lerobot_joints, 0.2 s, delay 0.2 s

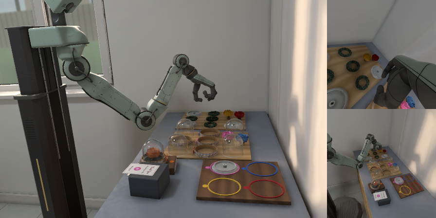R joints -30 39 109 -5 -111 4, 622 313 158, 0 0 -100, 93 37 0, 14, tips 22 33 129, 24 80 131, 8 53 89, -14 48 80. Torso joints 517. Base. Camera 764 -1178 550, -23 93 -27, 97 22 -8
{"j1.pos": -29.8, "j2.pos": 39.0, "j3.pos": 108.7, "j4.pos": -5.1, "j5.pos": -110.8, "j6.pos": 4.4, "grip.pos": 12, "thumb_x.pos": 22.1, "thumb_y.pos": 33.3, "thumb_z.pos": 128.8, "index_x.pos": 23.5, "index_y.pos": 79.7, "index_z.pos": 130.8, "middle_x.pos": 8.0, "middle_y.pos": 52.5, "middle_z.pos": 89.1, "ring_x.pos": -13.5, "ring_y.pos": 48.2, "ring_z.pos": 79.7, "t1.pos": 517.2, "forward.pos": 0.0, "left.pos": 0.0, "turn_left.pos": 0.0}

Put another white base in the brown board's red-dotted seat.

{"j1.pos": -29.7, "j2.pos": 39.0, "j3.pos": 108.7, "j4.pos": -4.9, "j5.pos": -110.9, "j6.pos": 4.4, "grip.pos": 12, "thumb_x.pos": 22.2, "thumb_y.pos": 32.5, "thumb_z.pos": 128.7, "index_x.pos": 23.7, "index_y.pos": 79.2, "index_z.pos": 130.6, "middle_x.pos": 8.0, "middle_y.pos": 52.5, "middle_z.pos": 88.8, "ring_x.pos": -13.6, "ring_y.pos": 48.5, "ring_z.pos": 79.3, "t1.pos": 517.2, "forward.pos": 1.0, "left.pos": 0.0, "turn_left.pos": 0.6}
